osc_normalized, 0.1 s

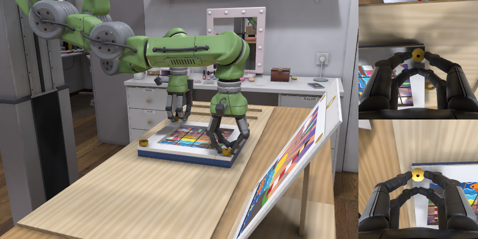R 647 -126 58, 0 0 -100, -100 1 0, 19, tips 18 -18 146, 18 18 147, -18 5 142, -18 -5 142. L 423 98 57, 0 1 -100, 7 100 0, 19, tips 19 17 146, 18 -18 146, -18 -6 142, -18 5 142. Base. Camera 851 -983 400, -35 89 -29, 93 36 -3

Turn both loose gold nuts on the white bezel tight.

[0.019, -0.009, 0.001, -0.009, -0.008, -0.320, 0.93, 0.004, -0.011, 0.006, 0.000, 0.008, 0.007, 0.000, 0.007, 0.007, 0.000, -0.006, 0.007, -0.012, -0.024, -0.001, 0.002, 0.005, -0.323, 0.93, 0.000, 0.000, 0.000, 0.000, 0.000, 0.000, 0.000, 0.000, 0.000, 0.000, 0.000, 0.000, 0.000, 0.000, 0.000]
